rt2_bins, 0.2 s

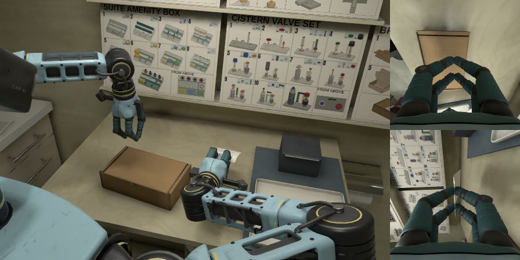R 572 -182 131, 98 4 -21, -21 0 -98, 0, tips 19 -6 130, 19 5 130, -19 5 130, -19 -6 130. L 553 85 157, 10 -1 -100, 99 -2 10, 0, tips 18 4 131, 19 -9 131, -19 -7 131, -19 5 131. Base. Camera -126 -350 690, 79 28 -55, 35 -94 2

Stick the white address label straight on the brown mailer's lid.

0 113 160 127 128 128 125 255 128 128 128 128 128 128 128 128 128 128 128 128 128 128 128 128 128 128 254 128 128 128 128 128 128 128 128 128 128 128 128 128 128 128
